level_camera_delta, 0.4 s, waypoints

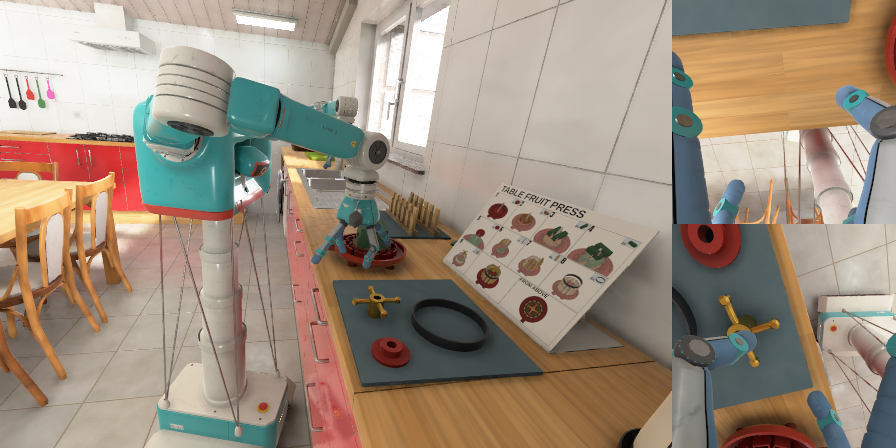R 59 265 591, 0 100 1, -60 0 80, 60, tips 0 -37 123, 96 0 109, 0 37 123, -96 0 108. L 34 175 1188, -1 100 1, 76 1 -64, 102, tips 0 57 123, 90 0 114, 0 -57 123, -90 0 114. Base. Camera 416, 3 32 95, 100 -8 0

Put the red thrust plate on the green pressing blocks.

R574593387500554500501t500500499i501500500m500500500r499500500 L499500499500500500501t500500500i504500497m500500500r496500496 B500500500
